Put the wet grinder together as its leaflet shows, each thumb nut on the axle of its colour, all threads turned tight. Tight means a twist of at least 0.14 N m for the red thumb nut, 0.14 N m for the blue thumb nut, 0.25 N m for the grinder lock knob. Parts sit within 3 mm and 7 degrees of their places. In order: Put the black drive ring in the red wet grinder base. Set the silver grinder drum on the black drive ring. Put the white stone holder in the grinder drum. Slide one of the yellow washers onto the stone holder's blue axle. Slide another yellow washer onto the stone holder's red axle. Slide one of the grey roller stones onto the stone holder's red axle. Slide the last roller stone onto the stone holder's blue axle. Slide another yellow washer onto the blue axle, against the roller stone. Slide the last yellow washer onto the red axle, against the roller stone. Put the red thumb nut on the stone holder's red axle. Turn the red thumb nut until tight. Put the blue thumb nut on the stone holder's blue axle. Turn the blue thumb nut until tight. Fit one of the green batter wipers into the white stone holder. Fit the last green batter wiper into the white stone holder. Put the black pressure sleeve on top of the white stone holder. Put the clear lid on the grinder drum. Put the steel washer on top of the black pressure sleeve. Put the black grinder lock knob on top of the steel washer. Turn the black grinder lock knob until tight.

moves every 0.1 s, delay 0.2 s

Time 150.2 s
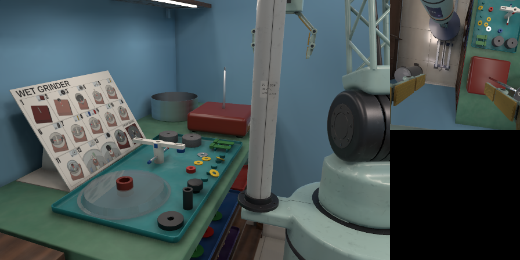C518 R586525551500600500407500537176e589389444

hold
B499500504
B497500514
B493500528
B489500543
B486501555
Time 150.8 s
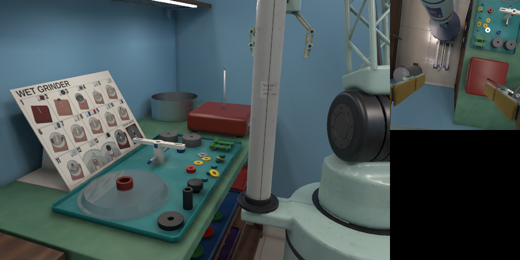C518 R582525550500600500406500534176e588389444

B484501565
B482502572
B481503577
B481504578
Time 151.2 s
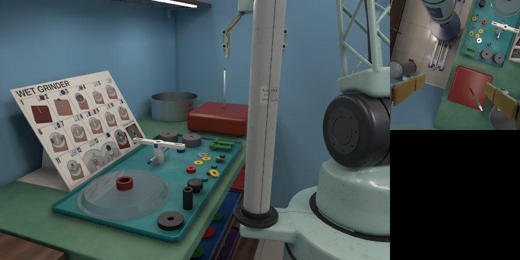C518 R553525541501600500402501519176e577389439

B482505576
B484506572
B486506565
B488506555
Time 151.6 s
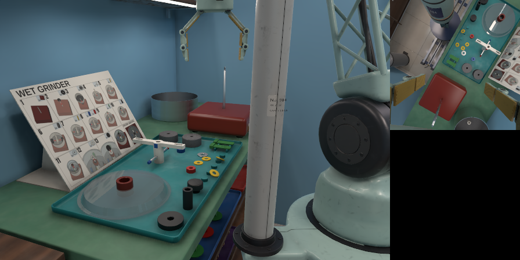C518 R515525523501600500400501497176e562389428

B491505542
B494503528
B497502513
hold
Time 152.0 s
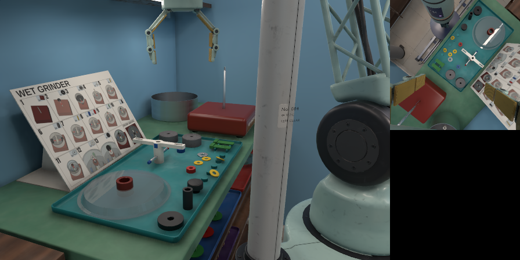C518 R492525507501600501402502482176e551389419

hold
hold
hold
hold
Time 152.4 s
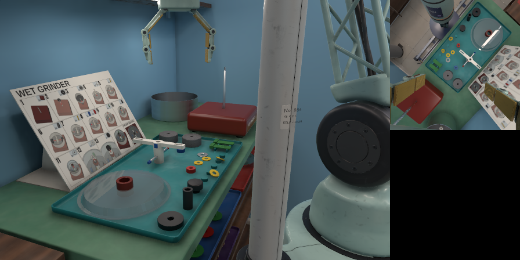C518 R491525505500600500402500481176e550389417

R504504491500492500460
R508509480500483500460
R513514468500475500460
R516517462500470500460
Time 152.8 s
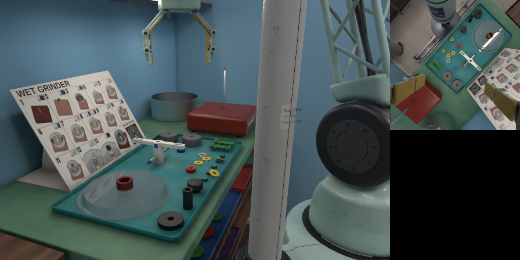C518 R492526503500600500404500474172e551389417

R518517459500467500460
R517516461500468500460
R513513469499474500460
R509509479499483500462
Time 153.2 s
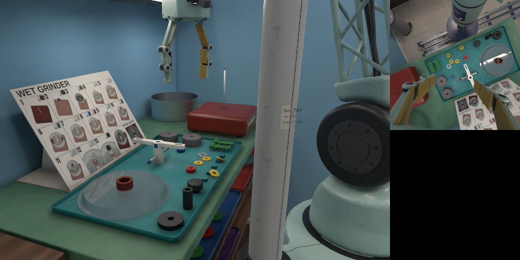C518 R498533488500600501424501435116e556386407

R505504490498492500500
hold
R500500500
R500500500499500499500
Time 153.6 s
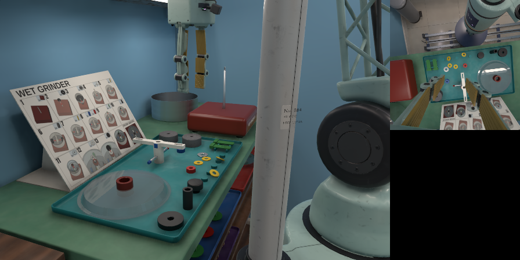C518 R501536480499600501440500420070e559384401

hold
hold
hold
hold
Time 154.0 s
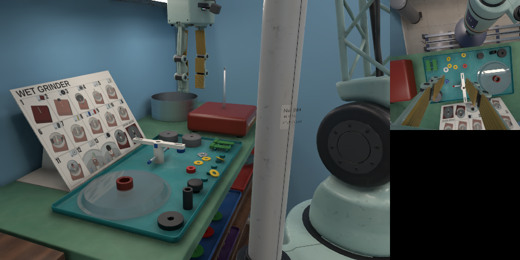C518 R501536480500600500440500420070e559384402

B500500505
B500500513
B500500524
B500500535
B500500545
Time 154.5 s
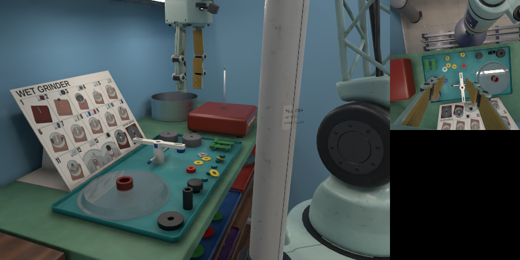C518 R498536478500600500442500419070e558384402

B500500554
B500500561
B500500568
B500500574
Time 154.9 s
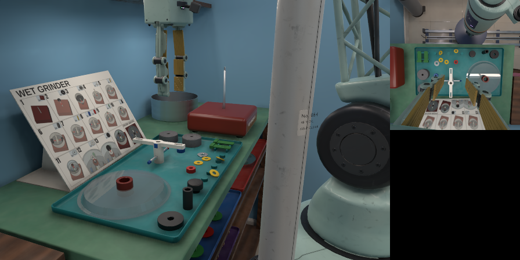C518 R484536466501600500453500412070e554384399

B500500579
B500500582
B500500585
B500500586
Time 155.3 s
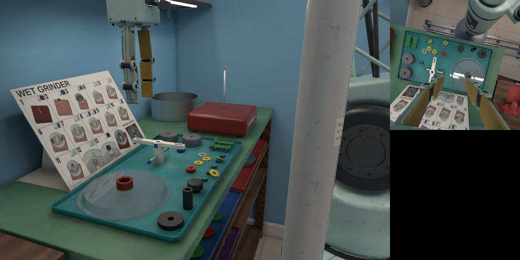C518 R466536443501600501473501404070e548384393

B500500585
B500500583
B500500580
B500500576
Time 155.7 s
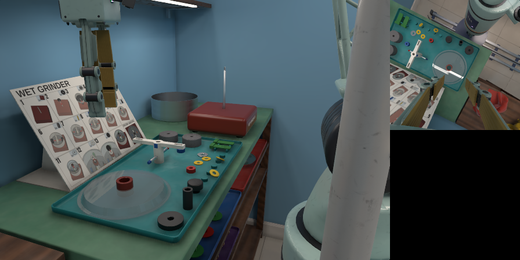C518 R451536413501600501498501400070e543384385

B500500570
B500500564
B500500556
B500500547
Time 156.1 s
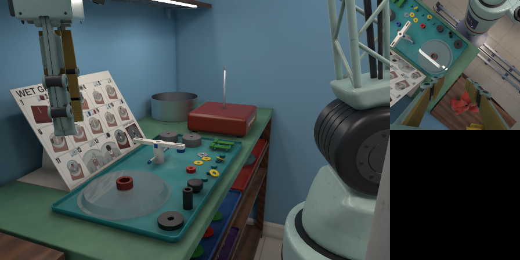C518 R444536385501600502519501402070e540384376

B500500538
B500500528
B500500518
hold
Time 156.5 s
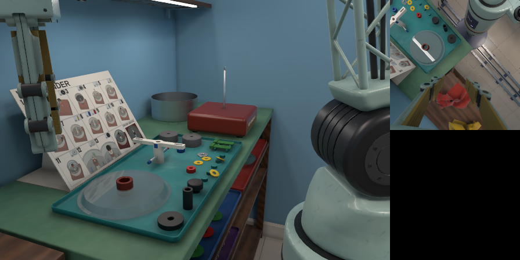C518 R443536367500600501531501405070e540384370

hold
hold
R507507505500502498500 B500500501
R515514511500505496500
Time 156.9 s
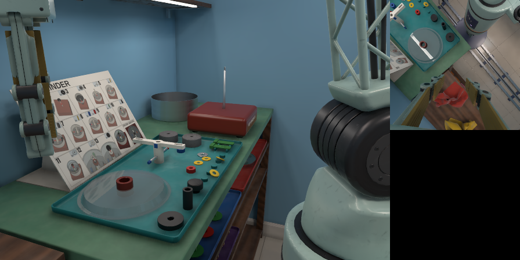C518 R443536364500600500533500406070e540384369

R524523518500508494500
R530528522499510493500
R533532525500511492500
R533532526500511492500
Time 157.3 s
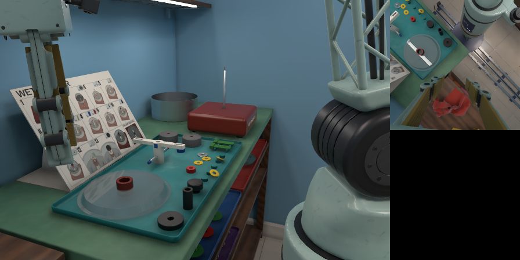C518 R451543369506600500526498403070e538385370

R533531525501511492500
R533531525502510491500
R533531525502510491500
R534532526503510491500
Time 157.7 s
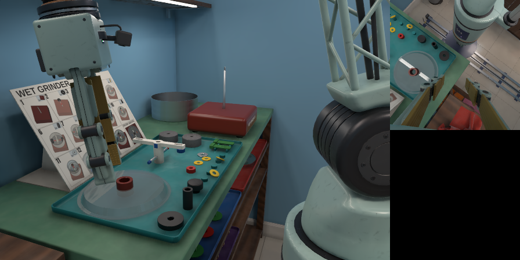C518 R465556379516599496509494401070e532386375

R534532526503511491500
R533531525504510490500
R532530525504510490500
R529528522504508492500
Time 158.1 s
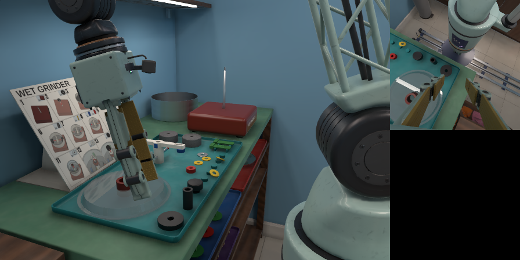C518 R479569389527596493493495400070e521390381

R521524515503505494500
R510518508503502497500
R503510503
R501503501502500500500
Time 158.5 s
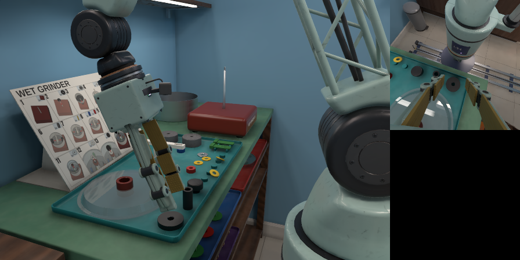C518 R489580397536593491482498402070e509395390

hold
hold
hold
R498512500
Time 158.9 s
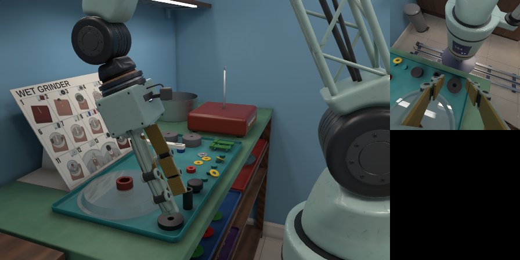C518 R490582398537593493481500402070e506396390

R496523500
R496528500500499499500
R499522499
R499513499501500501500
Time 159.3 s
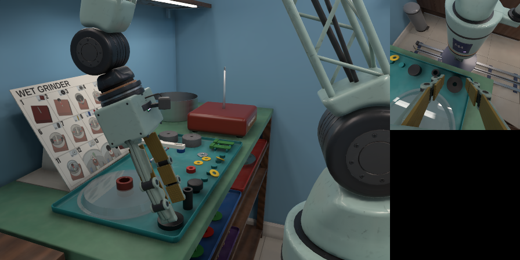C518 R489588398537592493482500402070e501399391

hold
hold
hold
hold
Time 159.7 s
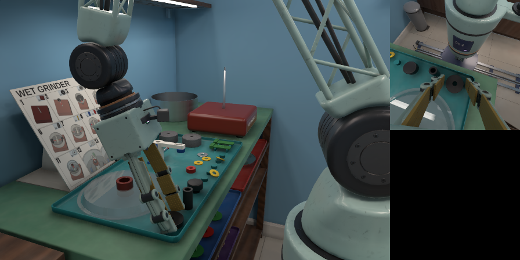C518 R488593397537593494482501402070e494403393

R500500500500500500479
hold
hold
hold
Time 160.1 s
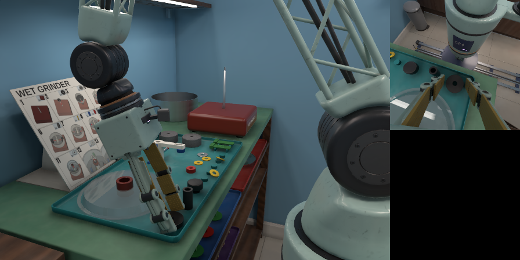C518 R488593397537593494482501402070e494403392

hold
hold
hold
R500500500500500500490
hold
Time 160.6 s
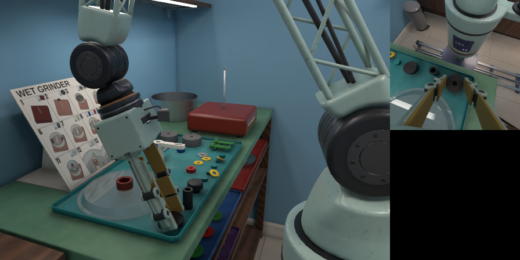C518 R488593397537593494482501402056e494403392

hold
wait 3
R501488501500499500500
R501474503
R502462507500498500500
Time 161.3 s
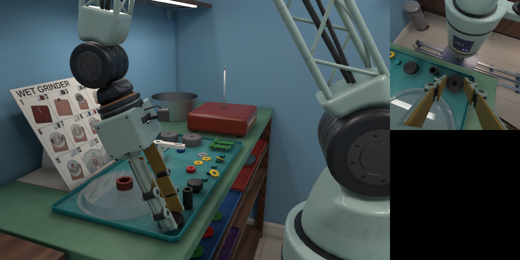C518 R488593397537593494482501402055e494403392

R503460514500497500500
R505461522500496499500
R508467531500496499500
R509474541500496498500
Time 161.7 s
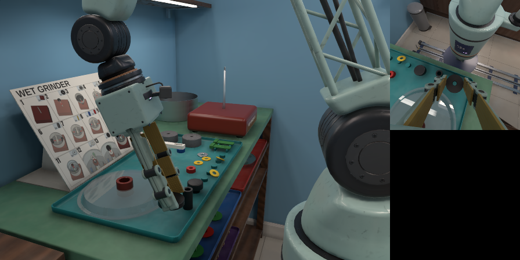C518 R489579400536593495485500401055e510395390

R511480548501496498500
R512484553502495498500
R513485555503495499500
R513485556504495499500
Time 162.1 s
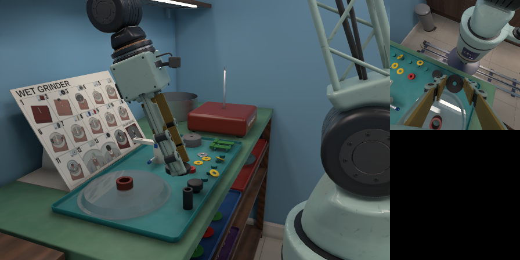C518 R493568415535593494490497401055e523390394

R514485555504495499500
R513485555504494498500
R513485555504494498500
R513485556503494498500
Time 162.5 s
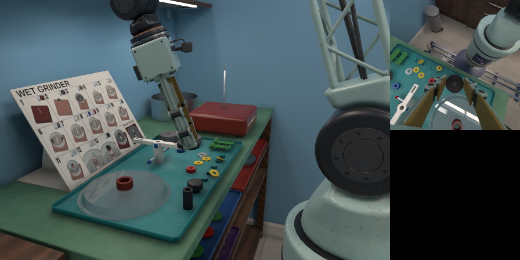C518 R499561438535594496495497400055e530389400

R514485556503495498500
R514485556503495498500
R513485555503495498500
R513486555503495499500
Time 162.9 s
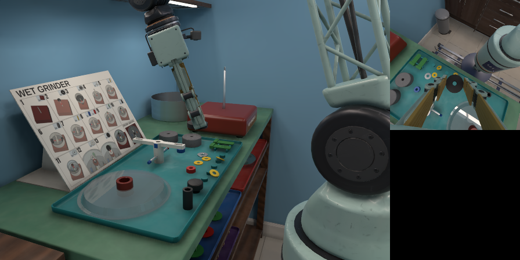C518 R505555460535594498502497400055e535389407

R513486555503495499500
R513485556503494499500
R513485556503494498500
R513485556503495498500
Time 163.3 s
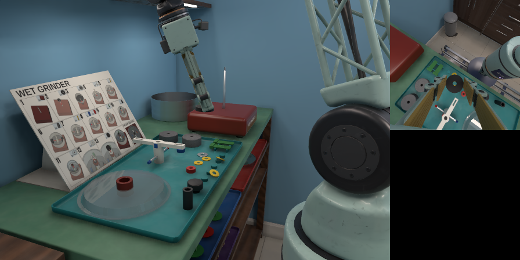C518 R511549482535594501508498400055e537391414

R513486556503495498500
R513485556503495499500
R513485556503495499500
R513485556503495499500
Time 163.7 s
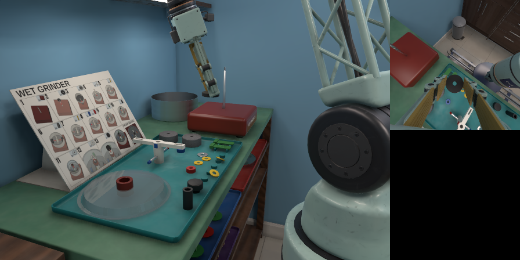C518 R517543505535594503514498401055e539393423

R513486555503495498500
R514486555503495498500
R514486556503495499500
R514485556502495499500
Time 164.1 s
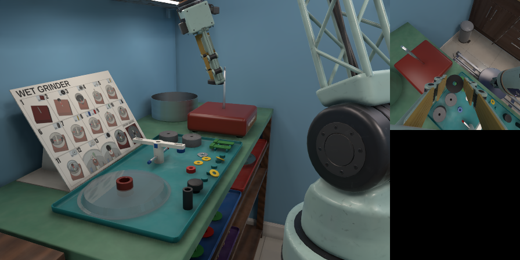C518 R522536527535594506521498402055e540396433

R513485556502495499500
R513486557503495498500
R513486556503495498500
R513487553503495499500
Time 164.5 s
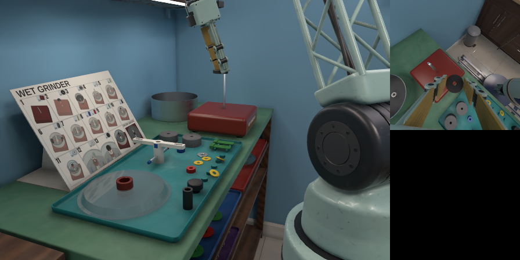C518 R528530549535594508526498404055e542401444

R512489547503496499500
R508497533503497499500
R504504518
R502506507
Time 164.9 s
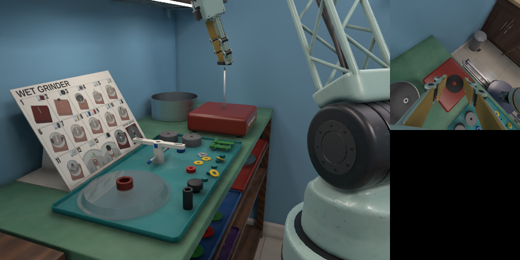C518 R534524570535593510532498405055e543408456

R500502502502499499500
hold
R500500500
hold
